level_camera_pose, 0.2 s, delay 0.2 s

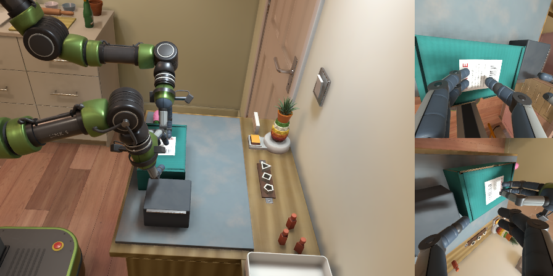R -72 606 659, 25 70 67, -6 -67 74, 50, tips 0 -34 145, 12 33 146, -12 33 146. L -75 643 786, 4 93 -38, 1 -38 -93, 28, tips 0 11 146, 12 -34 152, -12 -35 152. Base. Camera 1624, 5 63 77, 100 -8 0
R482652415525570567494433574050t500500500i500500500m500500500 L481661447504593462501462407028t500500500i500500500m500500500 B500500500

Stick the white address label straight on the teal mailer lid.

R482644404525570566494433574050 L481662440504600494503494400005i500524495m500524495
